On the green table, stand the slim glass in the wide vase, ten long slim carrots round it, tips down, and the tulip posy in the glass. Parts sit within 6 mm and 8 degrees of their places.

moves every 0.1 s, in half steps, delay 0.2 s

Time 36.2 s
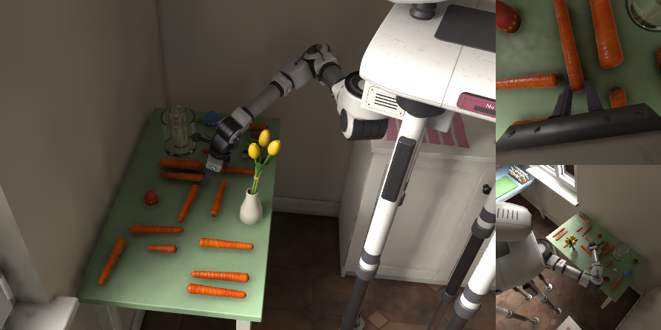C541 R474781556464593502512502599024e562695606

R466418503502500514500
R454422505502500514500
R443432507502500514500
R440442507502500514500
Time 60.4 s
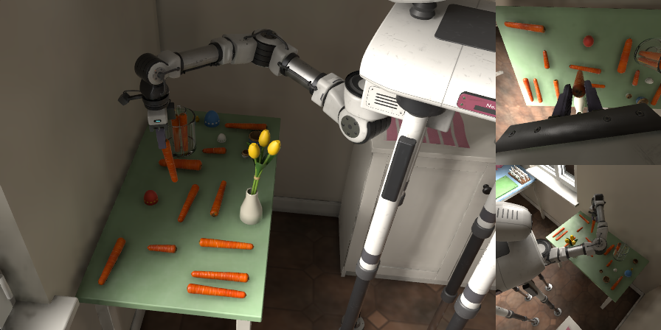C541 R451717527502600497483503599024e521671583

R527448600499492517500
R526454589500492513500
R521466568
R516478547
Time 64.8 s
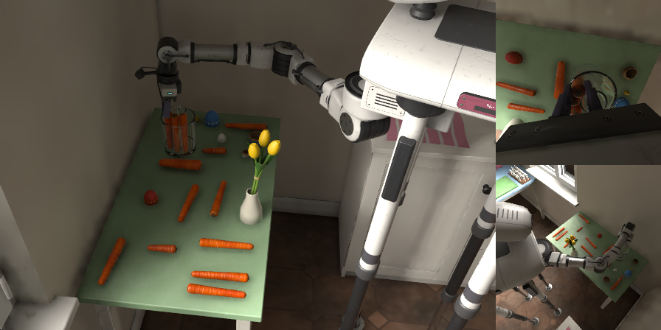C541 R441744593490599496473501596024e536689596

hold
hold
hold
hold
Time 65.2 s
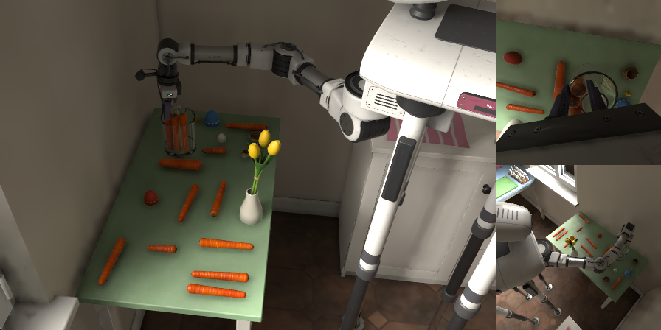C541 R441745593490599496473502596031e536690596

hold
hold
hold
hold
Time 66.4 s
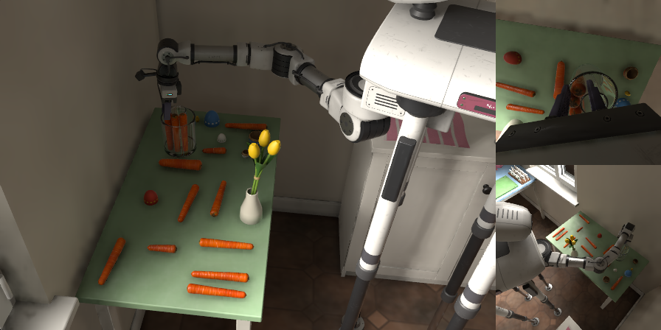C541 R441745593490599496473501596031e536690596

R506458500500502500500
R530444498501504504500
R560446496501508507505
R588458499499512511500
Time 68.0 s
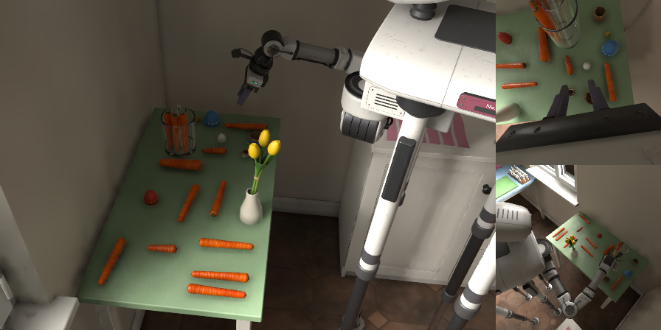C541 R503735607457590502505501600036e616702601

R564566572
R553582560
R542594546
R527596529
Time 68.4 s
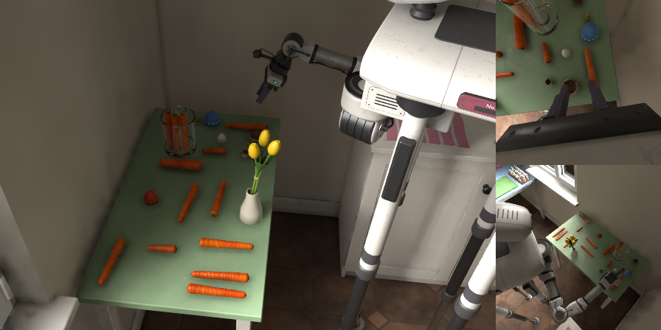C541 R518746623456590501505501600036e627708593

R514590517e499546480
R506570508
R503548503
R501524502
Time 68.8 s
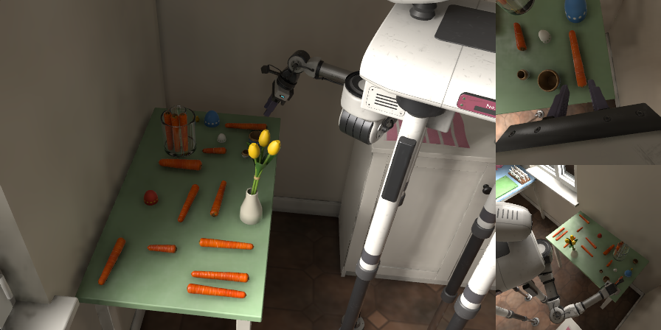C541 R524765631456590501505501600036e630718588

hold
hold
hold
hold
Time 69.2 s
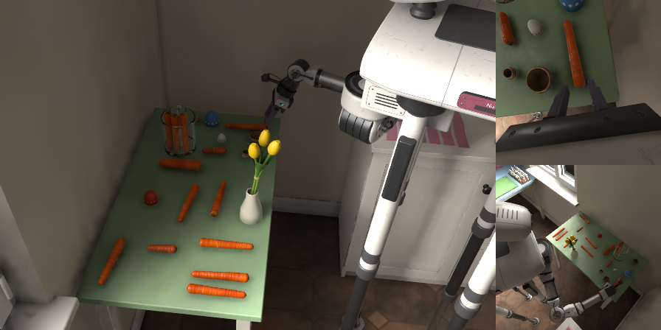C541 R525772631456590501505501600036e629721587

R493514501
R487528500
R484538500
R487540500
R492536499
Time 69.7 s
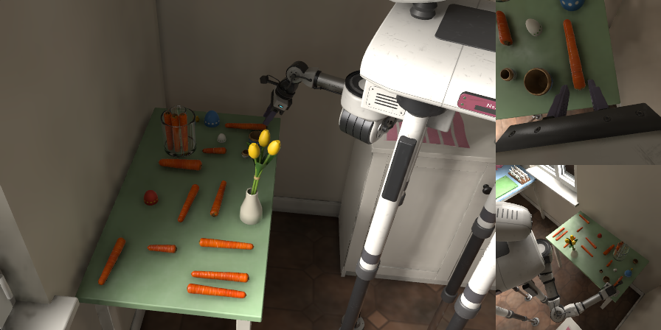C541 R523775631456590501505501600036e628722587

R496528501
hold
R500504500
hold
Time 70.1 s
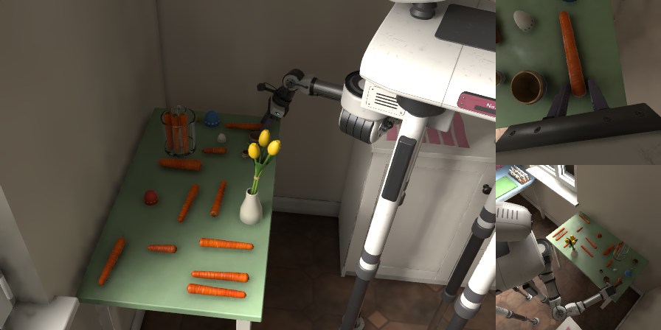C541 R521782631456590501505501600036e626725587

R500500500502502499497
R500500500502502499496
R500500500500500500500
hold
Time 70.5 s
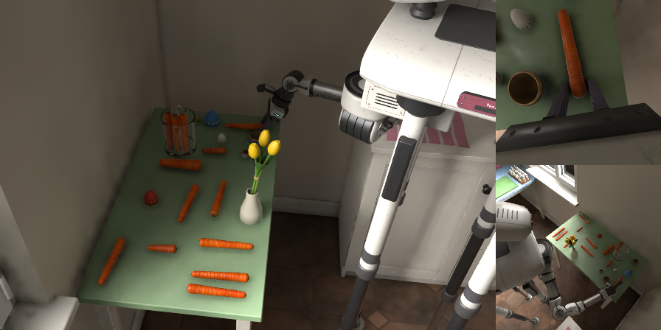C541 R521783631457590502506501600036e626725587

R500500500500500500497
hold
R500500500500500500497
hold
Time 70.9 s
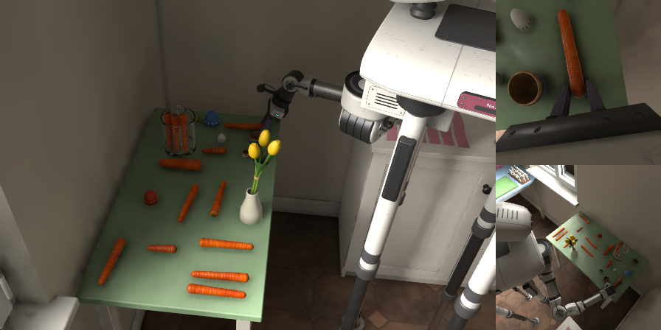C541 R521783631457590502506501600029e626725587

R500500500500500500497
hold
hold
hold
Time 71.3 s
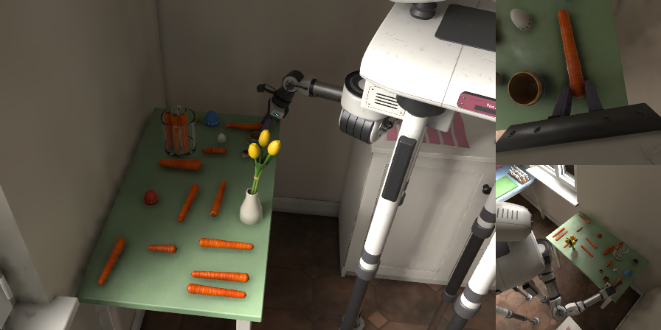C541 R521783631457590502506501600025e626725587

R500488500
R497468500500500503500
R490444501500500506500
R483426501499500508496
R471418503501500510509e493482514
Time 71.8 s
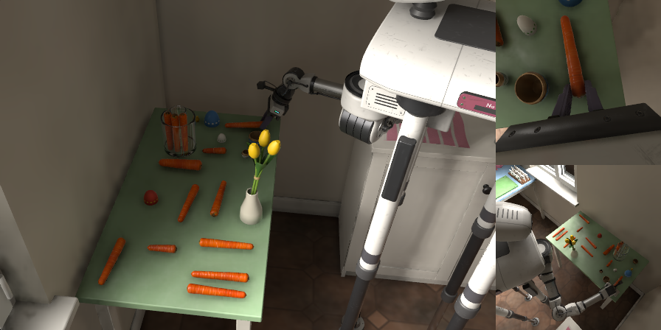C541 R521778631455590502506501600025e626724587

R460420502501500510500
R450426503501500510500
R442434502501500510500
R442450502502500509500
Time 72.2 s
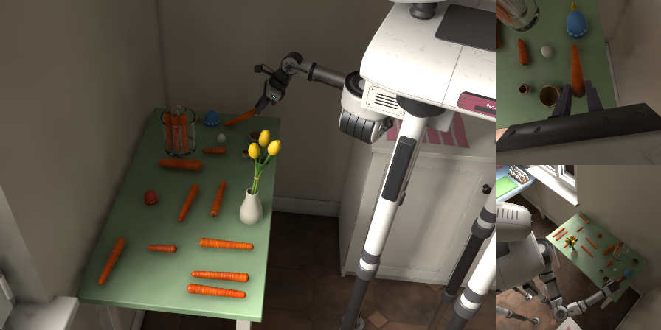C541 R514761632450586502506501600025e625720590

R451466505501500507500
R469480503
R487492500
hold
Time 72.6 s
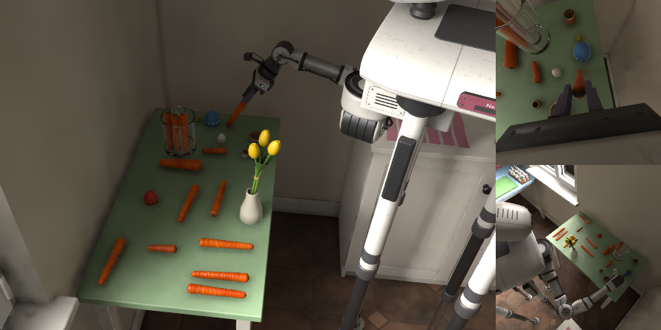C541 R503752632445584502506501600025e618716596

hold
R500500500
R500500500500500500504
R500498500
R500494500
R500484500
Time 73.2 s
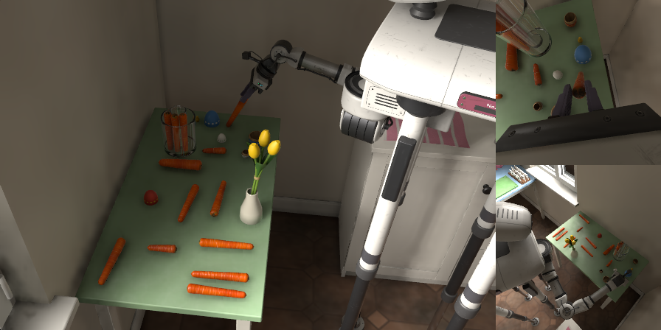C541 R502751632445583502506501600025e616716596

R500472500
R499448496499502498500
R495426491498504494500
R491410484495510485500
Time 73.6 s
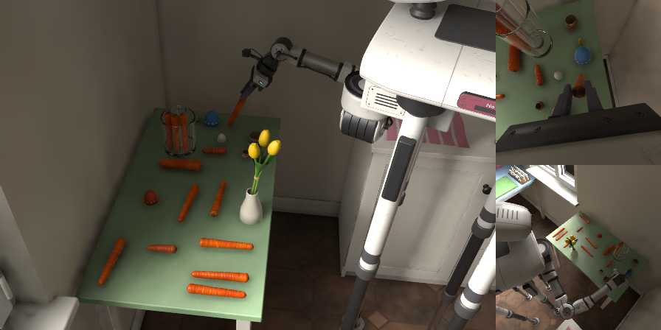C541 R502748632445584502506501600024e616714597

R487402472493516480500
R479400460492520475500
R474404454491524474500
R470410447492524472500
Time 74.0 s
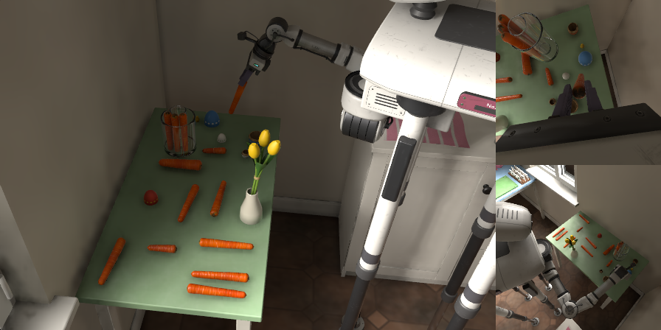C541 R501730629454589503513503599024e612699603

R466416442494522474500
R466426442496520480500
R469438448498514486500
R476454460498508491500
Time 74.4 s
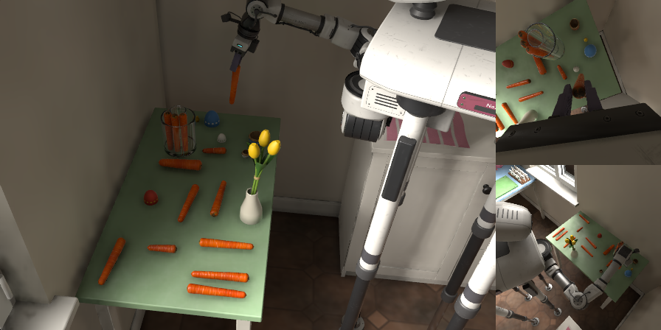C541 R495711618474596504531504595024e597678607

R482468473
R491484487
R496494495500500500500
hold
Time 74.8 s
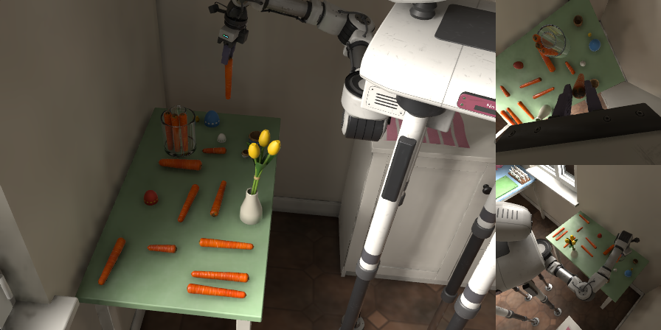C541 R490700609482598505538503592024e587668607

hold
R483500499
R462500496
R440500491
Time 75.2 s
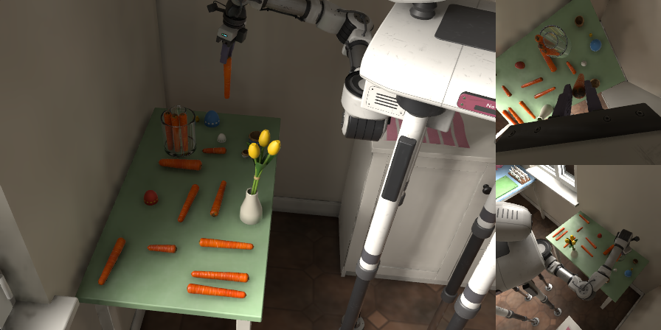C541 R489700608482598505538503592024e586668607

R422498488e422498495
R409496486
R403498485500500500500
R400498485
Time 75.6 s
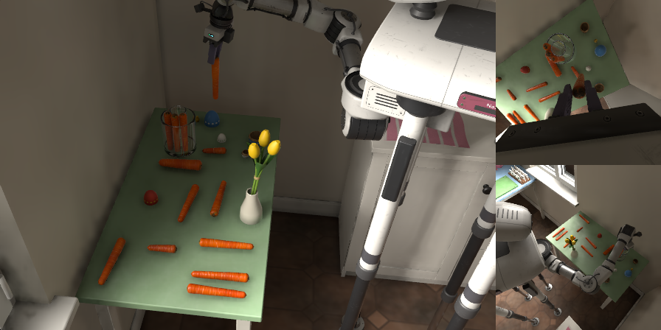C541 R477699606482598504538503592024e574667606

R400500485
R402502486502500499500
R407506487
R423512490
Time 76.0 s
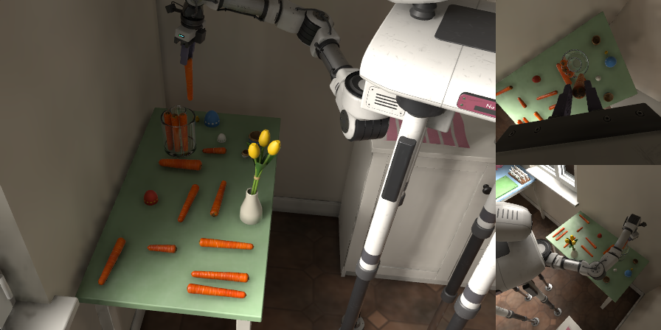C541 R456699603483598504538503592024e553665601

R439520494
R465532496
R486544499
R498556501
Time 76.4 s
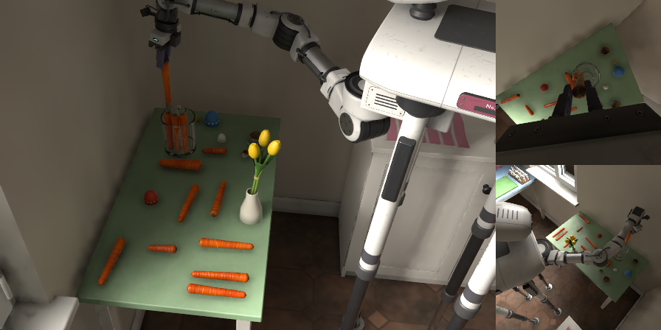C541 R439702601484599504538502592024e536666593

R501568502
R500582500
R499590498
R500584500
